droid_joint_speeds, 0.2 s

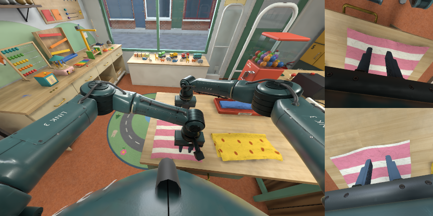R joints 85 15 -107 60 -85 73 46, 571 -105 885, 0 -1 -100, -3 -100 1, 31. L joints 83 -2 -105 92 82 -76 -85, 342 -93 884, -1 0 -100, 3 100 0, 31. Torso joints 437. Base. Head 2 44. Camera 112 3 1369, 72 3 -69, 4 -100 0

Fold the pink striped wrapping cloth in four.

[-0.01, 0.00, 0.00, -0.02, 0.00, 0.00, -0.02, 0.71, 0.00, -0.01, 0.00, -0.02, 0.01, 0.00, -0.01, 0.72, 0.000, -0.008, 0.075, 0.00, 0.00, 0.00]
